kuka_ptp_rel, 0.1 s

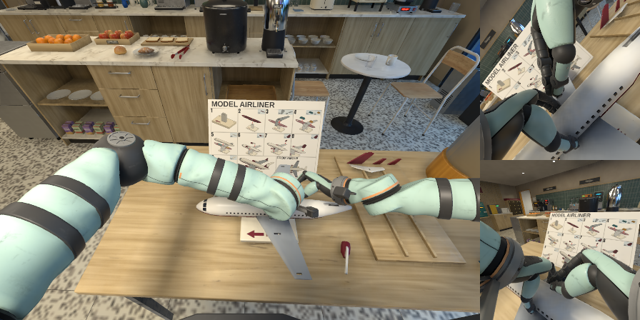R joints 67 78 -89 124 20 -13 128, 420 -132 186, -10 74 -67, 99 13 0, 0, tips 12 34 104, 18 41 105, 4 41 105. L joints 87 14 -90 95 76 -98 135, 423 -90 125, -3 2 -100, -100 3 3, 48, tips 12 -8 105, 17 -68 105, 3 -69 105. Torso joints 320. Base. Head 0 42. Camera 105 -2 632, 70 0 -71, 0 -100 0

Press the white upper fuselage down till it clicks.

R: PTP_REL {A1 -1.78, A2 -1.71, A3 1.28, A4 -0.38, A5 -0.63, A6 -1.54, A7 0.47}
L: PTP_REL {A1 -0.01, A2 0.00, A3 0.01, A4 -0.06, A5 -0.01, A6 0.05, A7 -0.07}
L: GRIP(34.1)
L: SET_thumb({thumb_x -1.0, thumb_y 10.6, thumb_z 2.0})
L: SET_index({index_x 0.0, index_y -7.5, index_z 1.0})
L: SET_middle({middle_x 0.0, middle_y -4.0, middle_z 1.5})
